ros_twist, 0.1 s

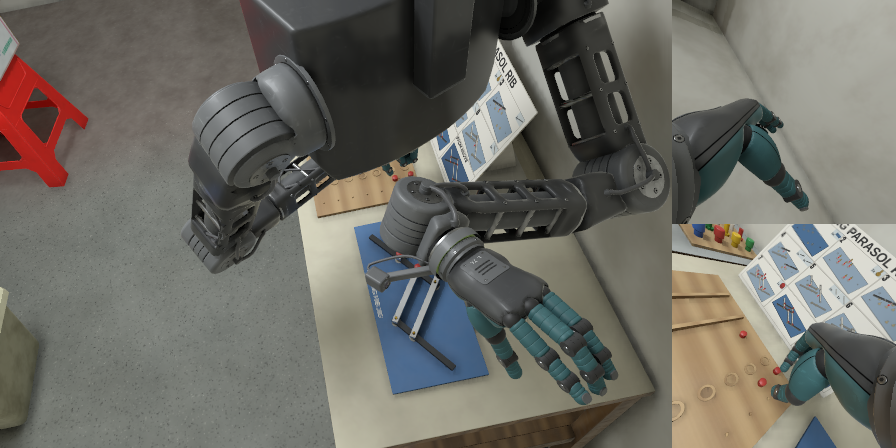R -157 126 72, 0 0 -100, -8 100 0, 13, tips 15 27 125, 15 66 125, 6 44 74, -10 40 66. L 446 -154 505, 84 0 -55, -55 0 -84, 96, tips 15 12 123, 21 -106 124, 4 -106 125, -13 -107 122. Base. Camera 507 -376 1048, -52 25 -82, 56 82 -11

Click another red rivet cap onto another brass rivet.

right_twist: {linear: {x: -0.017, y: 0.004, z: -0.067}, angular: {x: 0.00, y: 0.00, z: 0.00}}
right_gripper: {position: 0.013}
right_thumb: {thumb_x: 0.000, thumb_y: 0.000, thumb_z: 0.000}
right_index: {index_x: 0.000, index_y: 0.000, index_z: 0.000}
right_middle: {middle_x: 0.000, middle_y: 0.000, middle_z: 0.000}
right_ring: {ring_x: 0.000, ring_y: 0.000, ring_z: 0.000}
left_twist: {linear: {x: 0.000, y: 0.000, z: 0.000}, angular: {x: 0.00, y: 0.00, z: 0.00}}
left_gripper: {position: 0.096}
left_thumb: {thumb_x: 0.000, thumb_y: 0.000, thumb_z: 0.000}
left_index: {index_x: 0.000, index_y: 0.000, index_z: 0.000}
left_middle: {middle_x: 0.000, middle_y: 0.000, middle_z: 0.000}
left_ring: {ring_x: 0.000, ring_y: 0.000, ring_z: 0.000}
cmd_vel: {linear: {x: 0.000, y: 0.000}, angular: {z: 0.00}}
